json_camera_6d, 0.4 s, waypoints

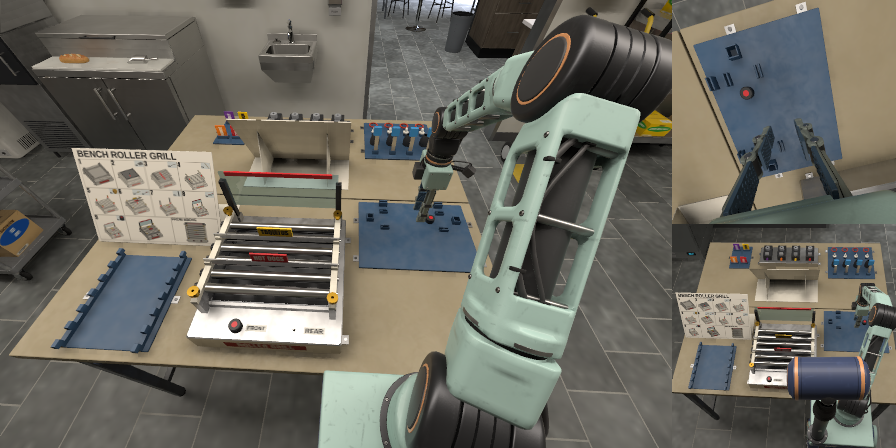R 255 -41 809, -1 66 75, -4 75 -66, 38. Base. Head 3 50. Camera 717, 0 -65 -76
{"arm": {"position": [0.255, -0.041, 0.809], "rotation": [0.999, 0.036, -0.025, -0.044, 0.753, -0.656], "gripper": 0.038}, "base": [0.000, 0.000, 0.000], "head": [0.052, 0.869]}

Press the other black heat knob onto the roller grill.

{"arm": {"position": [0.330, -0.072, 0.875], "rotation": [0.999, 0.034, -0.029, -0.045, 0.762, -0.646], "gripper": 0.038}, "base": [0.000, 0.000, 0.000], "head": [0.053, 0.869]}
